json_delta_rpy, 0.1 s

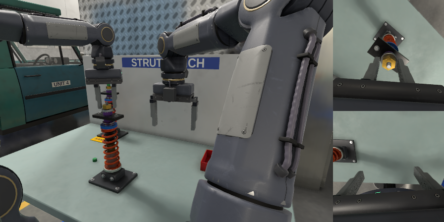R 445 -35 259, 0 0 -100, 0 -100 0, 110. L 464 209 295, 0 0 -100, -44 90 0, 38. Base. Camera -92 -199 455, 91 32 -27, 33 -95 -1

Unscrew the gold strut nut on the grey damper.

{"left": {"position": {"x": -0.7, "y": -0.1, "z": -0.3}, "rotation": {"roll": 0.0, "pitch": 0.1, "yaw": -0.3}, "grip": 0.00}}
